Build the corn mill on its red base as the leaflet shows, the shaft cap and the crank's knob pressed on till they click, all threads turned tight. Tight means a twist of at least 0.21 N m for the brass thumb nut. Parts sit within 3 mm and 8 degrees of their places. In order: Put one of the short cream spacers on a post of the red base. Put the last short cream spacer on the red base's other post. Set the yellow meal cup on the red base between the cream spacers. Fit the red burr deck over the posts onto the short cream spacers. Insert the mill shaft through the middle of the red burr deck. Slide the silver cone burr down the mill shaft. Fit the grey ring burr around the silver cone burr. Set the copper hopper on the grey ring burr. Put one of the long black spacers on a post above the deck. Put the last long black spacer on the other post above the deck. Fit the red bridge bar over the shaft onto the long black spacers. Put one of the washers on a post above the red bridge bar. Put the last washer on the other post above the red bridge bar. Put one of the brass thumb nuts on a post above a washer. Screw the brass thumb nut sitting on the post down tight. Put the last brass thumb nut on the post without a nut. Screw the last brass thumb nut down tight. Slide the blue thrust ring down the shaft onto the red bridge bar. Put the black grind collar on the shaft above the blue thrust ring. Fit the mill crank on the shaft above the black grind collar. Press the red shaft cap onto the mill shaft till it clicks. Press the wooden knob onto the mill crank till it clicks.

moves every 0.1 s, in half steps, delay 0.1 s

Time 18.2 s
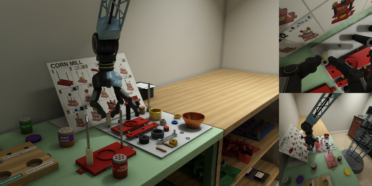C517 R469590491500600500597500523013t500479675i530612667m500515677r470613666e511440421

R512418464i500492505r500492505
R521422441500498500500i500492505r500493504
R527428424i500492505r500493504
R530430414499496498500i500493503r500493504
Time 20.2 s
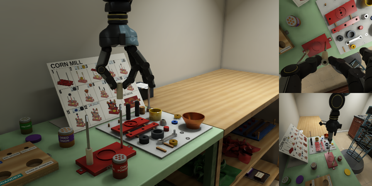C517 R486549444500600500596500528013t500479675i530596676m500515677r470595676e521384388

R501524502
R500516500
R502510499
R500506500
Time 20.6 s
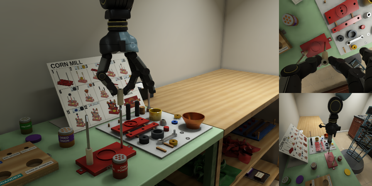C517 R486553444501600498596499528013t500479675i530596676m500515677r470595676e520387391

hold
R500500500
hold
hold
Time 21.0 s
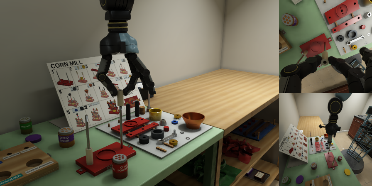C517 R486554444501600499596499528013t500479675i530596676m500515677r470595676e520388391

R500524500
R500550500
R500576500
R500582500
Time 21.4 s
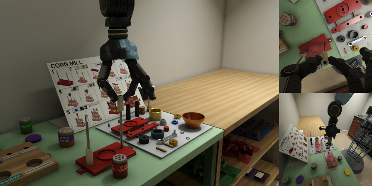C517 R486560444501600499596499528013t500479675i530596676m500515677r470595676e518391393

R502586499
R500586500
R500588500
R502586499
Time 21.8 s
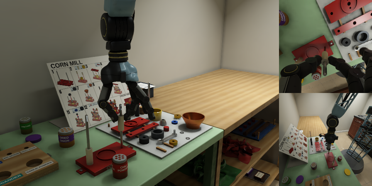C517 R486577444502600498596499528013t500479675i530596676m500515677r470595676e513403399

R502572499
R500556500
R499530498
hold
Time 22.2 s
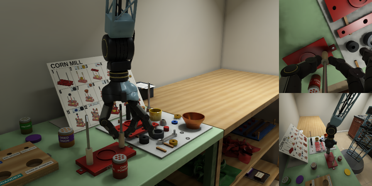C517 R486591444501600498596499528013t500479675i530596676m500515677r470595676e509415404

hold
hold
R501500502
hold
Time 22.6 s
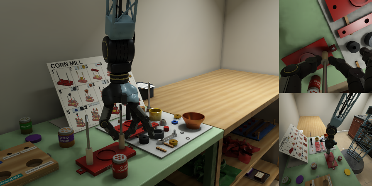C517 R486592444501600499596499528013t500479675i530596676m500515677r470595676e509416405

R501500502
hold
hold
Rt500507498m500490497
Rt500499500m500499500
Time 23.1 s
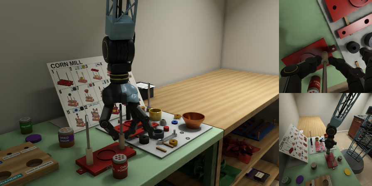C517 R486592444501600499596499528013t500479675i530596676m500515677r470595676e509416405

Rm500501500
hold
Rt500500499m500500499
Rt500499500m500501500
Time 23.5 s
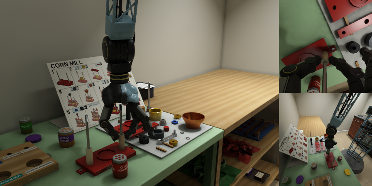C517 R486592444501600499596499528017t500477675i530596676m500517678r470595676e509416405

Rt500495500i500502499m500505500r500502499
Rt500490500i500515492m500512500r500514493
Rt500488500i500517491m500513500r500520489
Rt500487500i500516490m500513500r500519488
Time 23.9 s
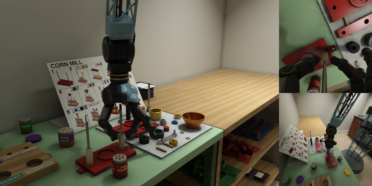C517 R486592444501600499596499528031t500471675i530604672m500525678r470603672e509416405

Rt500488500i500514489m500512500r500515489
Rt500488500i500512491m500512500r500511492
Rt500490500i500509493m500510500
Rt500494500r500503497
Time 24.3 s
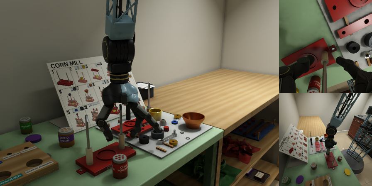C517 R486592444501600499596499528060t500457675i530622659m500540678r470622659e509416405

Rr500501499
hold
Rr500501499
hold
R500488500
R500466500
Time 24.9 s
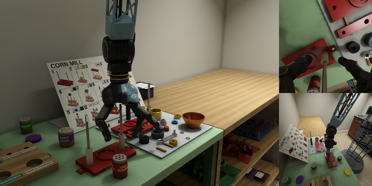C517 R486592444501600499596499528068t500453675i530625657m500544678r470624657e509416405

R500438500
R500414500
R500398500
R500392500
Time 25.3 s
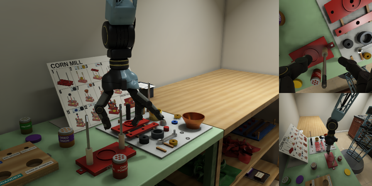C517 R486578444501600499596500528068t500453675i530625657m500544678r470624657e511407402

R502400506499498498500
R506420517499494498500
R515452535500486500500
R528486558500478500500
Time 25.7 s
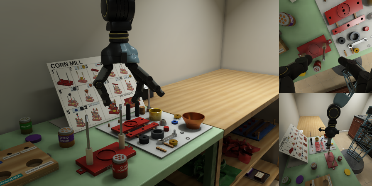C517 R487560446501600499595499530068t500453675i530625657m500544678r470624657e517393395

R538512578500472500500e527512573
R542530589500468500500
R542536595500464500500
R544536595500462500500
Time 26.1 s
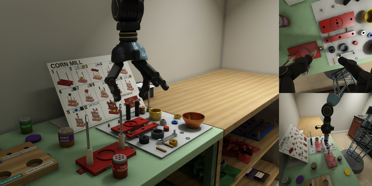C517 R494563461501600499587499549068t500453675i530625657m500544678r470624657e522394406

R544536595501464502500
R546536596501464502500
R546536596501464502500
R544536597501464502500
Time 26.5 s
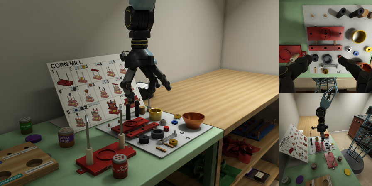C517 R503570480501600499571500570068t500453675i530625657m500544678r470624657e529402424

R544536595501466502500
R546536594501466502500
R542536591501466502500
R540540585503468501500
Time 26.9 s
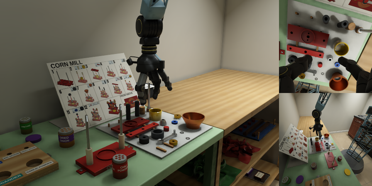C517 R512577499501600499552500586068t500453675i530625657m500544678r470624657e538411439

R531542565503474501500
R519544540501484502500
R509532518
R504518505
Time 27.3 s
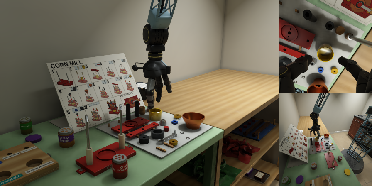C517 R518586511500600499537501593068t500453675i530625657m500544678r470624657e545421450

R500502500502500499500
hold
hold
hold
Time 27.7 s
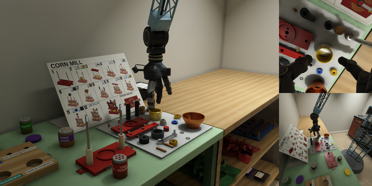C517 R518587511500600500537500593068t500453675i530625657m500544678r470624657e545423451

hold
R499500498
R499500496
hold
hold
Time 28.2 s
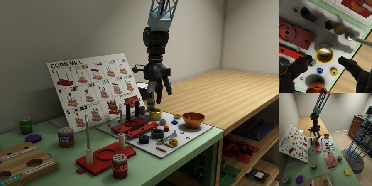C517 R518587511500600500537500593068t500453675i530625657m500544678r470624657e545423451

hold
R500522500
R499544498
R500554496
R498544501
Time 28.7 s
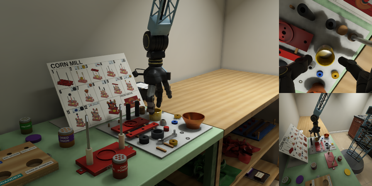C517 R518593511501600500537500593068t500453675i530625657m500544678r470624657e544426451

R500524500
R500510500
R500500500
hold
hold
